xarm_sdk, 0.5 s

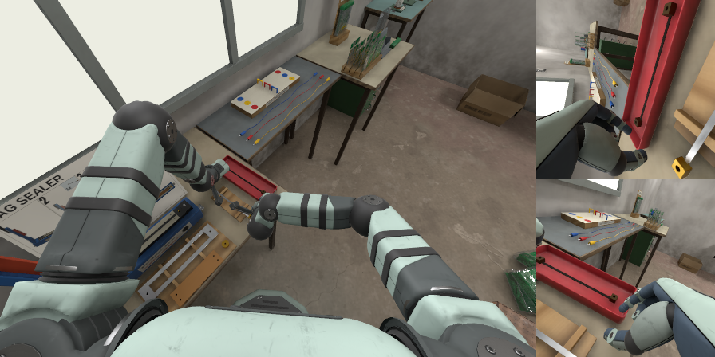R 466 67 63, 30 42 -86, 82 -57 1, 16, tips 13 20 104, 13 59 105, 6 37 62, -8 34 56. L 578 230 63, 30 40 -87, -82 57 -2, 15, tips 12 -20 104, 12 -59 105, 5 -36 60, -8 -34 55. Base. Head 4 57. Camera 125 6 758, 54 4 -84, 7 -100 0
right.set_servo_cartesian([466.3, 66.8, 63.0, 179.2, -30.8, 55.6])
right.set_gripper_position(165)
right.move_thumb(12.6, 19.6, 104.2)
right.move_index(13.0, 59.1, 105.3)
right.move_middle(5.6, 36.7, 62.2)
right.move_ring(-8.4, 33.8, 55.8)
left.set_servo_cartesian([577.7, 229.8, 63.5, -178.9, 30.1, -124.4])
left.set_gripper_position(160)
left.move_thumb(12.5, -20.0, 104.5)
left.move_index(12.4, -59.1, 104.9)
left.move_middle(5.3, -36.4, 60.4)
left.move_ring(-8.1, -34.1, 55.1)
base.move(0.0, 0.0, 0.0)
head.move(4.0, 56.9)

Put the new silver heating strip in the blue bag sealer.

right.set_servo_cartesian([416.8, 74.9, 58.2, 179.4, -30.7, 55.1])
right.set_gripper_position(166)
right.move_thumb(12.7, 20.2, 104.2)
right.move_index(12.9, 58.3, 105.3)
right.move_middle(5.6, 36.7, 62.3)
right.move_ring(-8.4, 33.9, 55.7)
left.set_servo_cartesian([527.8, 237.9, 57.9, -179.0, 30.0, -124.4])
left.set_gripper_position(161)
left.move_thumb(12.7, -20.0, 104.4)
left.move_index(12.6, -58.6, 105.2)
left.move_middle(5.3, -36.4, 62.1)
left.move_ring(-8.1, -34.1, 55.2)
base.move(-0.1, 0.0, 0.0)
